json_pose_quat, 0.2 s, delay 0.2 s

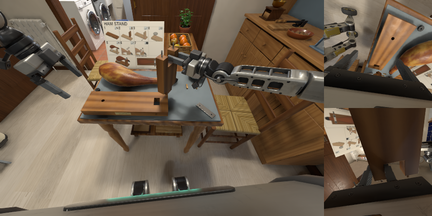R 567 -95 1025, 65 76 0, -76 65 -1, 32. L 460 295 997, 0 -34 -94, 100 0 0, 110. Base. Head -5 53. Camera 114 -7 1268, 60 -5 -80, -9 -100 0
{"right": {"position": [0.567, -0.095, 1.025], "rotation": [0.644, -0.298, 0.640, 0.295], "gripper": 0.032}, "left": {"position": [0.460, 0.295, 0.997], "rotation": [0.122, 0.695, 0.698, -0.124], "gripper": 0.110}, "base": [0.000, 0.000, 0.000], "head": [-0.089, 0.925]}

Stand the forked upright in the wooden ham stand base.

{"right": {"position": [0.549, -0.043, 1.026], "rotation": [0.573, -0.415, 0.570, 0.418], "gripper": 0.000}, "left": {"position": [0.460, 0.296, 0.996]}}
